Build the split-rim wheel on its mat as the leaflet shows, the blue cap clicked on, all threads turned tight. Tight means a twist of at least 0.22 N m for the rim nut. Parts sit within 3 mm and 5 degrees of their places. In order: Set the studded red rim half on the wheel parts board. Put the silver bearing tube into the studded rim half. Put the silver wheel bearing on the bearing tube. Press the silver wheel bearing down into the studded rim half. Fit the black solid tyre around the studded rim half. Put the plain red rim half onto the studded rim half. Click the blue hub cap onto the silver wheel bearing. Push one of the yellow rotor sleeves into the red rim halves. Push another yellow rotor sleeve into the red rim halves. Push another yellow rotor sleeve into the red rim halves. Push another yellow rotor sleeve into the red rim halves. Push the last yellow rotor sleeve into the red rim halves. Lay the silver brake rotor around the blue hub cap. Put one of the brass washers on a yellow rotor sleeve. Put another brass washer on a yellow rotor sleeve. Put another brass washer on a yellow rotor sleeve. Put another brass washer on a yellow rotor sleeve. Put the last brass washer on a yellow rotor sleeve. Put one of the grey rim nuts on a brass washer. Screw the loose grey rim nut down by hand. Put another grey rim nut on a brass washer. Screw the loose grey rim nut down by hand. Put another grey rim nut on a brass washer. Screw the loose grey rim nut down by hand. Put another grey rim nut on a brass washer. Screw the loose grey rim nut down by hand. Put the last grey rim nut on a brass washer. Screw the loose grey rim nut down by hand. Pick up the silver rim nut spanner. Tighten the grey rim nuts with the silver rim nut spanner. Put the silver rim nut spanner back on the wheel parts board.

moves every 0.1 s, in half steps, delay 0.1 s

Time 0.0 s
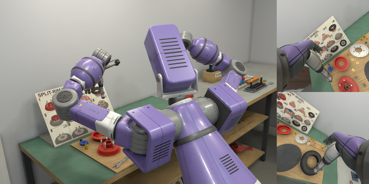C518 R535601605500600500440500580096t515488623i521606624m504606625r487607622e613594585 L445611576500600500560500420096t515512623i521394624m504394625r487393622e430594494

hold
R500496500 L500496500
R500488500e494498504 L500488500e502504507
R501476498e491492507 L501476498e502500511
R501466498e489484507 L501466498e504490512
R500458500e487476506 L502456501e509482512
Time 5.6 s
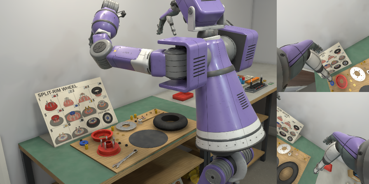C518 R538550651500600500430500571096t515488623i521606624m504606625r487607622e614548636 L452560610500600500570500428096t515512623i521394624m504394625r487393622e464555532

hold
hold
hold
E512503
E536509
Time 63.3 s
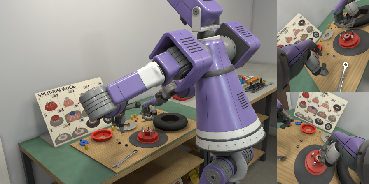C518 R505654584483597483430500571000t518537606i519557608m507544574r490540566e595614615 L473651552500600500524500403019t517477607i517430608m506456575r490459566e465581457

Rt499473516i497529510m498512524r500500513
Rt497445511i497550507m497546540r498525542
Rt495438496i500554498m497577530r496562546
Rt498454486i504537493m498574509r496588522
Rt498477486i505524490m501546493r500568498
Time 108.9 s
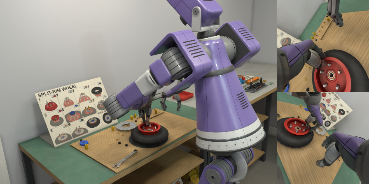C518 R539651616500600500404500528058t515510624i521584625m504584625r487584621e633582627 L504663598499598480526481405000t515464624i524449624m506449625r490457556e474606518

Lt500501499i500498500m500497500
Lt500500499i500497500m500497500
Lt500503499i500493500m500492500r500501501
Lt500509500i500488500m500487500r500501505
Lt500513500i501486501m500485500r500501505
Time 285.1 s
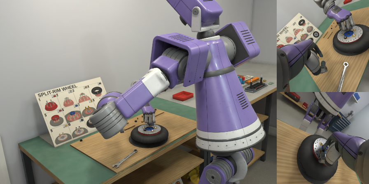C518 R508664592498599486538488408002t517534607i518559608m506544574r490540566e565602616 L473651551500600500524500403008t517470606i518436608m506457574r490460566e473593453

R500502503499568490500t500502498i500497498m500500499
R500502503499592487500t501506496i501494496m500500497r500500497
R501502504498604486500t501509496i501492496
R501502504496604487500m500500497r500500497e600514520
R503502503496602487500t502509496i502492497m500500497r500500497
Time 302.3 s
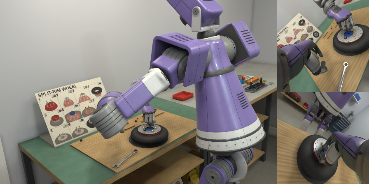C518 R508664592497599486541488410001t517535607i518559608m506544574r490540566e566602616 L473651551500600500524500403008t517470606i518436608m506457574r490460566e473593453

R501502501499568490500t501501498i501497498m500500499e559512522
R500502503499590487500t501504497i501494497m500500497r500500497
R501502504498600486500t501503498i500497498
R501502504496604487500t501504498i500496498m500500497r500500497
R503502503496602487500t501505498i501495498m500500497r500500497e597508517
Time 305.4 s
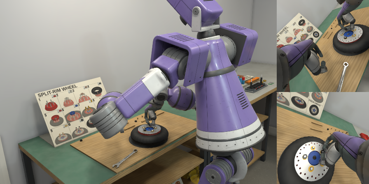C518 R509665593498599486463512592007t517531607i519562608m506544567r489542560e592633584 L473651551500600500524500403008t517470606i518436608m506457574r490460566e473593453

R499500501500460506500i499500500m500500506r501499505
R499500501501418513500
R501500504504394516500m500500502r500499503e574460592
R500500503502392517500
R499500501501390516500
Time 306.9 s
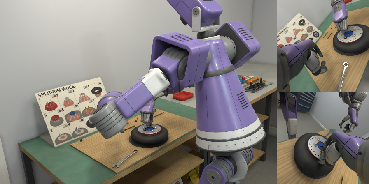C518 R508665593497599486483486402006t517532607i518562608m506543574r490540566e580607619 L473651551500600500524500403008t517470606i518436608m506457574r490460566e473593453

R500500497504388516500e393462479
R501500499502410511500
R501498501503450506500
hold
hold
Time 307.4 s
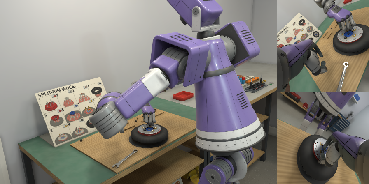C518 R508664592498599486545488411006t517532607i518562608m506543574r490540566e564601615 L473651551500600500524500403008t517470606i518436608m506457574r490460566e473593453

hold
R499500499501504499500t501505499i501495500
R499500499500510497500
R500502500499524496500i500495500
R501502501499542496500t500498500i500499500
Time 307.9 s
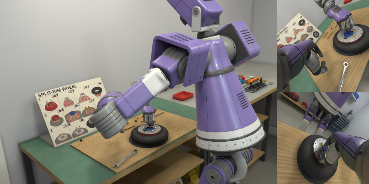C518 R508664592498599486537488408002t517534607i519559608m506543574r490540566e565602615 L473651551500600500524500403008t517470606i518436608m506457574r490460566e473593453

R501502501499570490500t500502498i500496498m500500499e564514525
R500502503499592487500t501503498m500500497r500500497
R501502504498602486500t501503498
R501502504496604487500t501504499i501496499m500500497r500500497
R501502504498604486500t501505498i501495498m500500497r500501498
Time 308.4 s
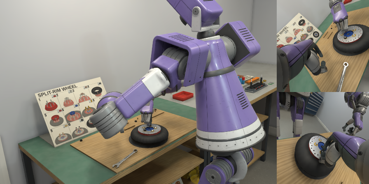C518 R508665593498599486459487410001t517534606i518558608m506543571r490540563e587607621 L473651551500600500524500403008t517470606i518436608m506457574r490460566e473593453

R503502503498604486500r500501498e587500509
R504502502498604486500t501506497i501494497m500500497r500501498e579508498
R503502500498598489500i501493497r500501498e568540467
R503502500498600489500t501507497i501492496m500501498r500501498e556558448
R503502500496600487500t501508496m500501498r500501498
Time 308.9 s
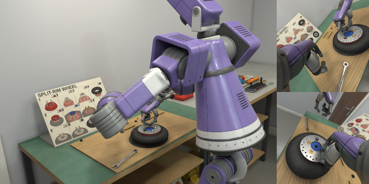C518 R508664593498599486403495478001t517534606i518558608m507544567r490542560e605613616 L473651551500600500524500403008t517470606i518436608m506457574r490460566e473593453

R503502500498600486500
R503502497498602486500t502510495i502491495m500501498r500501498
R503502497501604486500
R503502497499606484500
R502502496498604486500
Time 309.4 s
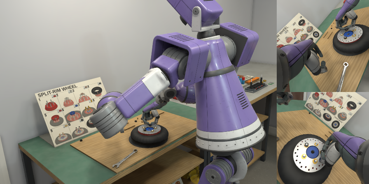C518 R509665593498599486424508564002t517534607i519557607m506545564r490543557e602628597 L473651551500600500524500403008t517470606i518436608m506457574r490460566e473593453

R502502496498602486500t501510495i501491496m500500498r500500499e428534419
R502500496500572489500
R499500496500530494500
hold
hold
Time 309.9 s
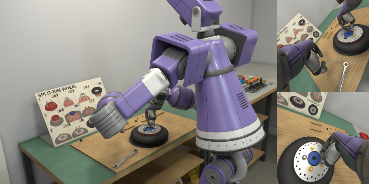C518 R509664593497599485465513593002t517534607i518557607m507545562r490543556e592633585 L473651552500600500524500403008t517470606i518436608m506457574r490460566e473593453

R500500497501500499500t501509495i501493497
Rt501504498i501497499
R499502499t500499500i500501500
hold
Rt500498500i500502500
Rt500497500i500503500
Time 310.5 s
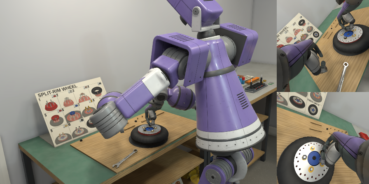C518 R509665593498599486465512593003t517533607i519558607m507545562r490543556e592633585 L473651551500600500524500403008t517470606i518436608m506457574r490460566e473593453

Ri499503500
Rt500499500i499503500m500499504r500499503
Rm500499506r500498506
Rr500497507
R500500500500496500500m500500506r500498506e504496510
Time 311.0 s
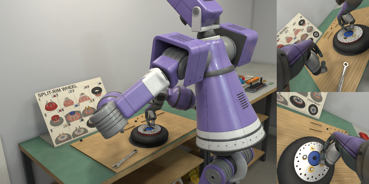C518 R509665593498599486465512593007t517531607i518562607m507544567r490541560e592633585 L473651551500600500524500403008t517470606i518436608m506457574r490460566e473593453

R500500500500462506500m500500506r500499504e530488535
R499500501502422511500
R500500503502398514500
R500500503501388516500m500500501r500500501e563446595
R499500501499388517500
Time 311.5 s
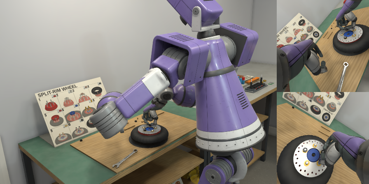C518 R509665593499599487420507560007t517531607i518562608m507544573r490540565e604625601 L473651551500600500524500403008t517470606i518436608m506457574r490460566e473593453

R499498501499388517500
R499498501501394516500
R499498501501400516500
R499500501499404514500e461446552
R497498503499404514500
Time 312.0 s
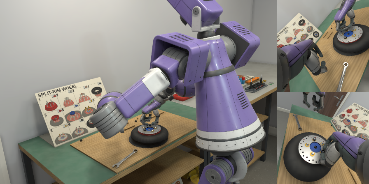C518 R508665593499599487405495468007t517531607i518562608m507544574r490540566e603609620 L473651551500600500524500403008t517470606i518436608m506457574r490460566e473593453

R496496501499404514500
R496496498501396516500
R497498497501390516500
R500500497501388516500
R500500497501390516500
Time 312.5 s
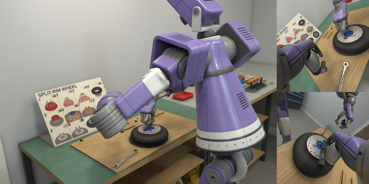C518 R508665593498599486469486406007t517531607i518562608m507544574r490540566e582606620 L473651551500600500524500403008t517470606i518436608m506457574r490460566e473593453

R500498497504388516500e392470477
R501498499504404513500
R500498500503442506500
hold
hold
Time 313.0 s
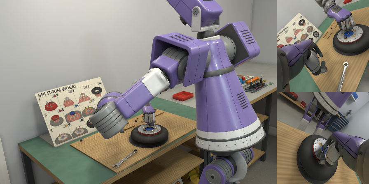C518 R508664592498599485543488411007t517531607i518562608m507544574r490540566e564601615 L473651551500600500524500403008t517470606i518436608m506457574r490460566e473593453

R501502501
Rt500504499i500496500
R500500500500504500500t500505499
R500500500500512500500i500495500
R500500500500528497500t500503500i500495500e522502512
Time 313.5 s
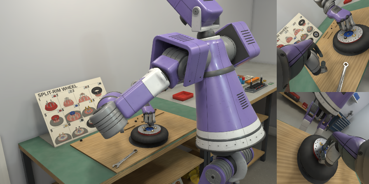C518 R508664592498599486541488410002t517534606i518559608m507544574r490540566e565601616 L473651551500600500524500403008t517470606i518436608m506457574r490460566e473593453

R500502500499548493500t500497500i500498500
R500502503498572489500t501500499i501497498r500500499
R500502503498592486500t501505497i501495496m500500497r500500497
R501500504499600487500t502509496i502492495e597514525
R501500504499602487500t501508496m500500497r500500497
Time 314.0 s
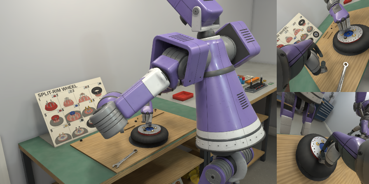C518 R508665592499599486481486403002t517534606i518558608m507544572r490540564e583605621 L473651551500600500524500403008t517470606i518436608m506457574r490460566e473593453

R501500504496600487500t501509496i502490495m500500497r500500497
R503502503496602487500m500500497
R504502502498604486500m500500497r500500497e580524486
R504502499498602486500m500500497r500501497e570558452
R504502499498604486500e555572433
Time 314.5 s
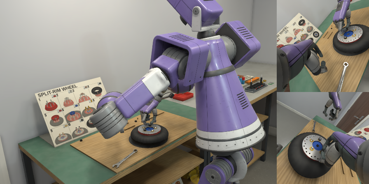C518 R508665593499599486411493456001t518535606i519558608m507544567r490540560e603611619 L473651551500600500524500403008t517470606i518436608m506457574r490460566e473593453

R504502499498604486500m500500497r500501498
R503502497499602487500
R503502497499604487500m500501498r500501498
R503502497498602486500
R503502497499604484500
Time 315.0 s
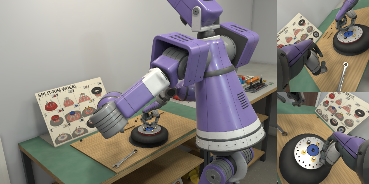C518 R508665593497599485411504545001t517534607i519558608m507544564r490542557e605627599 L473651551500600500524500403008t517470606i518436608m506457574r490460566e473593453

R502500496499606484500t501509495m500501499r500501499
R502500496501592486500e430526434
R499500496500554492500
hold
R499500496499502499500
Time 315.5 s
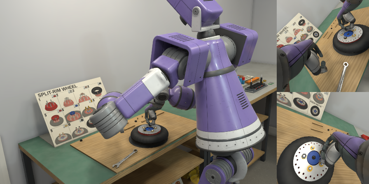C518 R509665593497599486463512592002t517534607i519557608m507546563r490543556e593633585 L473651551500600500524500403008t517470606i518436608m506457574r490460566e473593453

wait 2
Rt501506496i501494497
Rt500501499i500498499
R497500497t500499500i500501500
Rt500498500i500502500
Rt500497500i500502500
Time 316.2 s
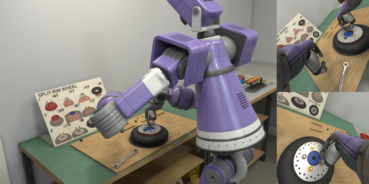C518 R509665593497599485463513592003t517534607i519558608m507546563r490543556e592633585 L473651551500600500524500403008t517470606i518436608m506457574r490460566e473593453

Rt500497500i500504500m500500501r500500501
Rt500499500i499503500m500499505r500498505
Rm500499506r500499505
Rm500500506r500499505
Rm500500506r500499505
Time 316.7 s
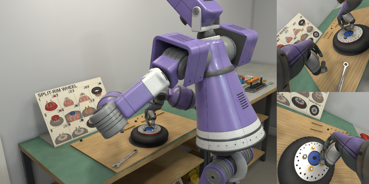C518 R509665593498599485463513592007t517532607i518562608m507545568r490541560e592633585 L473651551500600500524500403008t517470606i518436608m506457574r490460566e473593453

R501500501501488501500m500499505r500499505
R501500501501452507500
R499502501502418511500e561472569
R499500501502404514500r500500501
R499500501502400514500m500500501
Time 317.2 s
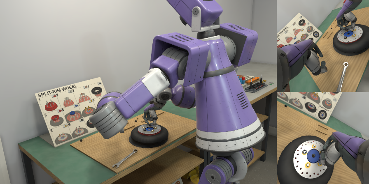C518 R509665593498599486429508570006t517532607i518562608m507544573r490540565e602628597 L473651551500600500524500403008t517470606i518436608m506457574r490460566e473593453

R499500501499400514500
R497498500499402514500
R499498501501400516500
R499500501501400516500
R497500503499400514500
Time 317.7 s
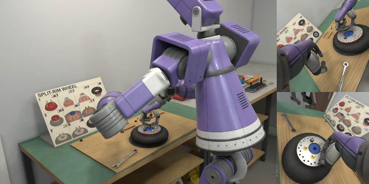C518 R508665593499599487401497488006t517531607i518562608m507544574r490540566e605613616 L473651551500600500524500403008t517470606i518436608m506457574r490460566e473593453

R497498503499400514500
R497496500499402514500
R497496497499414514500
R497498497500450508500
R499500499500482503500
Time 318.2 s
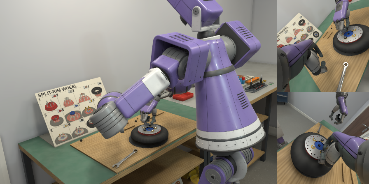C518 R508665593498599486443487419006t517531607i518562608m507544574r490540566e592608620 L473651551500600500524500403008t517470606i518436608m506457574r490460566e473593453

hold
hold
R500500500500504500500t500504500i500496500
R500500500500510497500t500505500i500495500
R501500501499524496500i500495500
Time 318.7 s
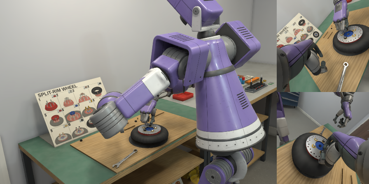C518 R508665593498599486444487418004t517533607i518560608m507544574r490540566e592608620 L473651551500600500524500403008t517470606i518436608m506457574r490460566e473593453

R501500501500542494500t500499500i501495500
R501502501500562492500t500499499i500498499
R501502501498578489500t501503497i501494496m500500498r500500498
R503502503498588489500t502508495i502492494m500500497r500500497
R504502502498588489500i502491495m500500497
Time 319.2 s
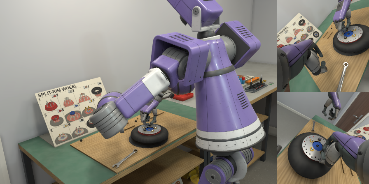C518 R508665593499599486410493457002t517534606i518558608m507544573r490540565e603610619 L473651551500600500524500403008t517470606i518436608m506457574r490460566e473593453

R504502499498586489500m500500497r500500497
R504500499499588487500m500500497r500500497
R504500499499590487500m500500497
R503500497498586489500t500508496m500500497r500500497
R501500499499554493500
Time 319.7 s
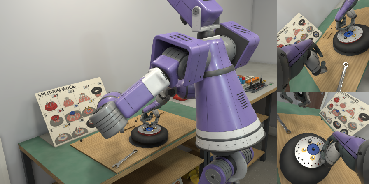C518 R508665594498599486406503533002t518534606i519558608m507544568r490540561e606621607 L473651551500600500524500403008t517470606i518436608m506457574r490460566e473593453

R500500497500522497500m500500497r500501497
hold
Rm500500497r500501498
Rt501506497i501493496
Rt500502499i500498499m500500501r500500501
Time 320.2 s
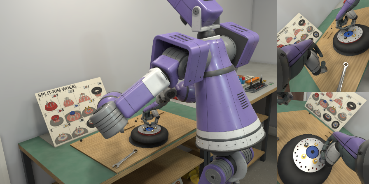C518 R508665594497599486413505549002t518534606i519558608m507544564r490542557e605623604 L473651551500600500524500403008t517470606i518436608m506457574r490460566e473593453

Rt500499500i500501500
Rt500498500
Rt500497500i500502500
Rt500497500i500503500
Rt500495501i499507500m500500504r500499503
